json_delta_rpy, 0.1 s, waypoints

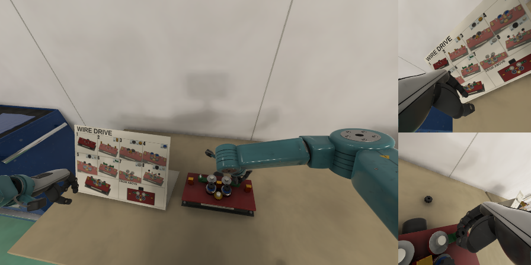R 451 -205 103, 0 0 -100, 43 -90 0, 16, tips 10 29 124, 25 58 126, 7 62 125. L 411 372 163, 0 0 -100, -100 1 0, 9, tips 15 -29 125, 15 -64 125, 6 -44 74. Base. Camera 132 -9 598, 79 -9 -61, -11 -99 0

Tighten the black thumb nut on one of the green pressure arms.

{"right": {"position": {"x": -1.3, "y": -0.3, "z": 0.9}, "rotation": {"roll": -0.2, "pitch": 0.0, "yaw": -1.9}, "grip": 0.00, "thumb": {"thumb_x": 13.2, "thumb_y": 35.9, "thumb_z": -17.0}, "index": {"index_x": -4.8, "index_y": -18.2, "index_z": -7.6}, "middle": {"middle_x": -1.1, "middle_y": -20.2, "middle_z": -10.0}}, "left": {"position": {"x": 0.3, "y": -0.8, "z": -0.6}, "rotation": {"roll": -0.2, "pitch": 0.0, "yaw": -0.2}, "grip": 0.11, "thumb": {"thumb_x": 0.0, "thumb_y": -0.1, "thumb_z": 0.0}, "index": {"index_x": -0.1, "index_y": -0.2, "index_z": -0.1}, "middle": {"middle_x": -0.1, "middle_y": -0.1, "middle_z": 0.2}}, "base": {"forward": 0.2, "left": -0.2, "turn_left": 0.0}}
